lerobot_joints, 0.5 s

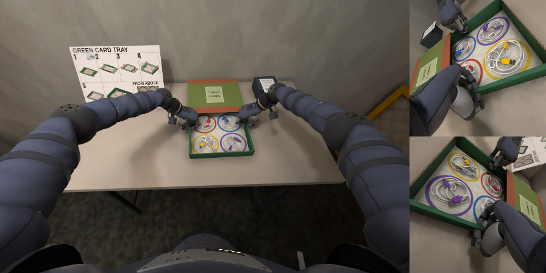R joints 68 23 -91 36 119 -61 -83, 640 -198 824, -2 -10 -99, 13 99 -10, 2, tips 17 34 106, 19 56 108, 7 45 63, -10 43 56, -22 42 51. L joints 72 17 -103 50 118 -43 -57, 624 71 824, -3 8 -100, -27 96 8, 1, tips 17 -34 106, 19 -57 108, 6 -45 62, -10 -43 56, -22 -42 51. Torso joints 760. Base. Head 0 54. Camera 123 0 1461, 58 0 -81, 0 -100 0
{"right_j1.pos": 68.4, "right_j2.pos": 22.6, "right_j3.pos": -91.1, "right_j4.pos": 35.6, "right_j5.pos": 119.2, "right_j6.pos": -60.5, "right_j7.pos": -83.0, "right_grip.pos": 2, "right_thumb_x.pos": 17.2, "right_thumb_y.pos": 33.9, "right_thumb_z.pos": 106.4, "right_index_x.pos": 18.5, "right_index_y.pos": 56.3, "right_index_z.pos": 107.9, "right_middle_x.pos": 6.7, "right_middle_y.pos": 45.3, "right_middle_z.pos": 62.7, "right_ring_x.pos": -10.0, "right_ring_y.pos": 43.1, "right_ring_z.pos": 55.8, "right_little_x.pos": -22.0, "right_little_y.pos": 41.8, "right_little_z.pos": 50.6, "left_j1.pos": 72.1, "left_j2.pos": 17.4, "left_j3.pos": -102.9, "left_j4.pos": 50.1, "left_j5.pos": 117.9, "left_j6.pos": -43.3, "left_j7.pos": -57.0, "left_grip.pos": 1, "left_thumb_x.pos": 17.4, "left_thumb_y.pos": -34.5, "left_thumb_z.pos": 105.7, "left_index_x.pos": 18.6, "left_index_y.pos": -56.7, "left_index_z.pos": 108.1, "left_middle_x.pos": 6.4, "left_middle_y.pos": -45.0, "left_middle_z.pos": 62.4, "left_ring_x.pos": -10.4, "left_ring_y.pos": -42.7, "left_ring_z.pos": 55.8, "left_little_x.pos": -22.1, "left_little_y.pos": -41.5, "left_little_z.pos": 50.6, "t1.pos": 759.5, "forward.pos": 0.0, "left.pos": 0.0, "turn_left.pos": 0.0, "pan.pos": 0.0, "tilt.pos": 54.3}

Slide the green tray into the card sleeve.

{"right_j1.pos": 68.4, "right_j2.pos": 22.5, "right_j3.pos": -91.2, "right_j4.pos": 35.4, "right_j5.pos": 119.1, "right_j6.pos": -60.5, "right_j7.pos": -83.0, "right_grip.pos": 5, "right_thumb_x.pos": 17.1, "right_thumb_y.pos": 31.0, "right_thumb_z.pos": 106.3, "right_index_x.pos": 18.5, "right_index_y.pos": 58.6, "right_index_z.pos": 107.8, "right_middle_x.pos": 6.7, "right_middle_y.pos": 44.5, "right_middle_z.pos": 63.4, "right_ring_x.pos": -10.1, "right_ring_y.pos": 43.3, "right_ring_z.pos": 55.7, "right_little_x.pos": -21.6, "right_little_y.pos": 41.8, "right_little_z.pos": 50.5, "left_j1.pos": 72.0, "left_j2.pos": 17.3, "left_j3.pos": -103.0, "left_j4.pos": 49.9, "left_j5.pos": 117.7, "left_j6.pos": -43.3, "left_j7.pos": -56.9, "left_grip.pos": 4, "left_thumb_x.pos": 17.4, "left_thumb_y.pos": -32.4, "left_thumb_z.pos": 105.7, "left_index_x.pos": 18.4, "left_index_y.pos": -58.9, "left_index_z.pos": 108.0, "left_middle_x.pos": 6.4, "left_middle_y.pos": -45.0, "left_middle_z.pos": 62.3, "left_ring_x.pos": -10.6, "left_ring_y.pos": -42.9, "left_ring_z.pos": 55.6, "left_little_x.pos": -21.5, "left_little_y.pos": -41.5, "left_little_z.pos": 51.4, "t1.pos": 759.3, "forward.pos": 0.0, "left.pos": 0.0, "turn_left.pos": 0.0, "pan.pos": 0.0, "tilt.pos": 54.3}
